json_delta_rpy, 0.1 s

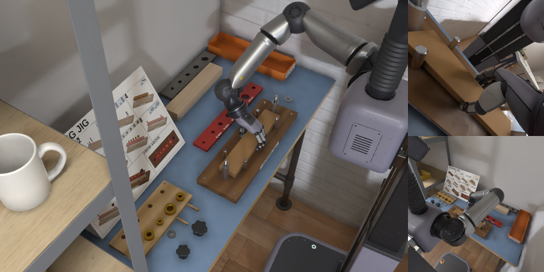R 362 -37 41, 0 0 -100, -100 7 0, 51, tips 13 6 104, 18 70 105, 3 71 105, -11 71 102. Base. Camera 54 883 1113, 31 -60 -74, -88 -47 0

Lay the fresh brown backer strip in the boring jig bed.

{"arm": {"grip": 0.45}}
